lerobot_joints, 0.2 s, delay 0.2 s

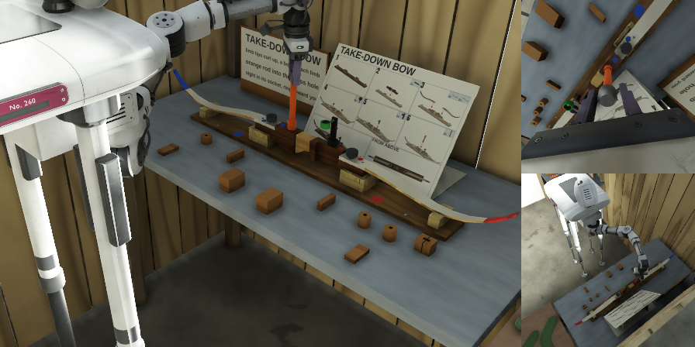R joints -38 111 93 63 -111 -96 -168, 862 55 1051, 0 -1 -100, 61 79 -1, 40. Torso joints 612. Base. Camera -316 -922 1682, 62 58 -53, 69 -73 1
{"j1.pos": -38.1, "j2.pos": 111.2, "j3.pos": 93.4, "j4.pos": 62.9, "j5.pos": -110.9, "j6.pos": -96.4, "j7.pos": -167.8, "grip.pos": 36, "t1.pos": 612.2, "forward.pos": 0.0, "left.pos": 0.0, "turn_left.pos": 0.0}

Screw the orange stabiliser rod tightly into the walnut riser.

{"j1.pos": -37.9, "j2.pos": 109.1, "j3.pos": 90.0, "j4.pos": 62.6, "j5.pos": -107.6, "j6.pos": -98.8, "j7.pos": -129.5, "grip.pos": 0, "t1.pos": 612.3, "forward.pos": 0.0, "left.pos": 0.0, "turn_left.pos": 0.0}
